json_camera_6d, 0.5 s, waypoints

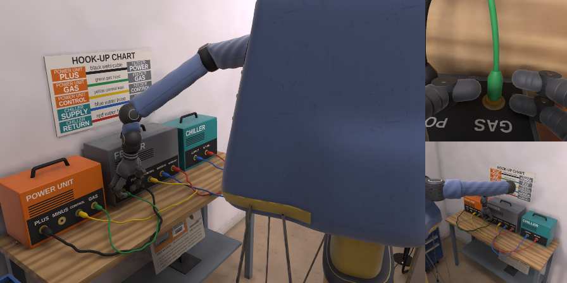R -367 221 1450, -18 88 43, -57 26 -78, 32, tips 0 -28 159, 15 26 160, -15 26 160. Base. Camera 719, -1 -95 -31
{"arm": {"position": [-0.367, 0.221, 1.450], "rotation": [0.800, 0.388, -0.458, -0.572, 0.262, -0.777], "gripper": 0.032, "thumb": [0.000, -0.028, 0.159], "index": [0.015, 0.026, 0.160], "middle": [-0.015, 0.026, 0.160]}, "base": [0.000, 0.000, 0.000]}

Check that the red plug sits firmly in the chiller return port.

{"arm": {"position": [-0.286, 0.158, 1.447], "rotation": [0.775, 0.495, -0.392, -0.565, 0.267, -0.781], "gripper": 0.032, "thumb": [0.000, -0.028, 0.159], "index": [0.015, 0.026, 0.160], "middle": [-0.015, 0.026, 0.160]}, "base": [0.000, 0.000, 0.000]}
